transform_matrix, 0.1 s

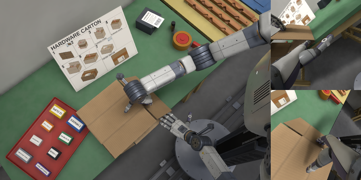R 520 35 955, 23 35 -91, -50 -76 -42, 96, tips 15 -12 123, 22 106 124, 5 107 125, -12 107 122, -28 104 102. L 294 43 770, 13 -8 -99, -83 54 -16, 78, tips 109 -59 60, 27 -146 93, 2 -156 98, -21 -146 96, -39 -125 84. Base. Camera 419 381 2030, 10 -36 -93, -96 -27 0
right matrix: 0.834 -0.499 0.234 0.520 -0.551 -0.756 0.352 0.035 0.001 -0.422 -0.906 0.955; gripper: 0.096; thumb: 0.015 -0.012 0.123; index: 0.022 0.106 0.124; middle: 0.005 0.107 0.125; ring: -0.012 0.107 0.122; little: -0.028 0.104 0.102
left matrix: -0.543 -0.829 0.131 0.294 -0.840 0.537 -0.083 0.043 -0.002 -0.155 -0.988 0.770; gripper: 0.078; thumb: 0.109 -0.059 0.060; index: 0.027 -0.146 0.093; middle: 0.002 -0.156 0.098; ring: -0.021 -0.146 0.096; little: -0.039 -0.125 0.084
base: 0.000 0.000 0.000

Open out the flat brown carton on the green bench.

right matrix: 0.834 -0.499 0.233 0.521 -0.551 -0.756 0.352 0.035 0.000 -0.423 -0.906 0.955; index: 0.022 0.107 0.125; middle: 0.004 0.106 0.124; ring: -0.013 0.107 0.122
left matrix: -0.548 -0.833 0.075 0.288 -0.836 0.546 -0.050 0.047 0.001 -0.090 -0.996 0.760; gripper: 0.062; thumb: 0.109 -0.059 0.061; index: 0.018 -0.143 0.096; middle: 0.005 -0.143 0.112; ring: -0.016 -0.135 0.108; little: -0.039 -0.125 0.083
